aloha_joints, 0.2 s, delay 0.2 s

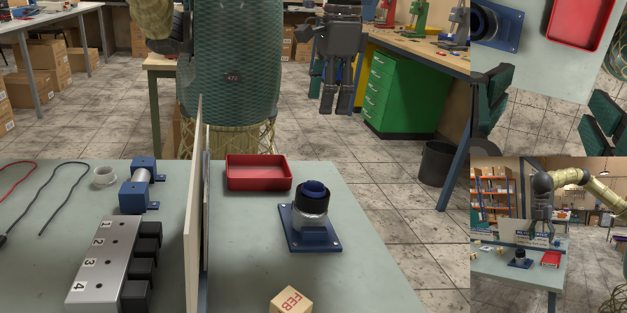R joints 127 10 68 95 126 75 -16, 658 165 1061, 0 0 -100, -100 1 0, 80. Torso joints 546. Base. Camera 1298 -52 1270, -88 6 -46, 5 100 4
[2.216, 0.168, 1.185, 1.654, 2.206, 1.315, -0.284, 0.71, 0.546, 0.000, 0.000, 0.000]

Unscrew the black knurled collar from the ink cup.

[2.288, 0.116, 1.021, 1.592, 2.328, 1.222, 0.378, 0.71, 0.546, 0.000, 0.000, 0.000]
